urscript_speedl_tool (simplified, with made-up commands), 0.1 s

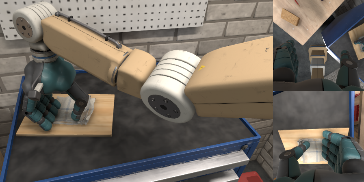R -201 457 484, 2 100 0, -100 2 2, 43, tips 0 -45 180, 43 24 184, 14 24 184, -14 24 184, -43 24 184. L -353 322 234, 0 100 0, 50 0 87, 156, tips 0 97 180, 43 -93 183, 14 -93 183, -14 -93 183, -43 -93 183. Camera 1456, 2 61 79, 100 -4 0

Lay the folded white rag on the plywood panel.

right: speedl(in_tool([0.000, 0.000, 0.000, 0.00, 0.00, 0.00]), a=5)
right: rq_move(147)
right: set_thumb([0.000, -0.112, 0.000])
right: set_index([0.000, 0.000, 0.000])
right: set_middle([0.000, 0.000, 0.000])
right: set_ring([0.000, 0.000, 0.000])
right: set_little([0.000, 0.000, 0.000])
left: speedl(in_tool([0.000, 0.000, 0.000, 0.00, 0.00, 0.00]), a=5)
left: rq_move(0)
left: set_thumb([0.000, 0.000, 0.000])
left: set_index([0.000, 0.000, 0.000])
left: set_middle([0.000, 0.000, 0.000])
left: set_ring([0.000, 0.000, 0.000])
left: set_little([0.000, 0.000, 0.000])
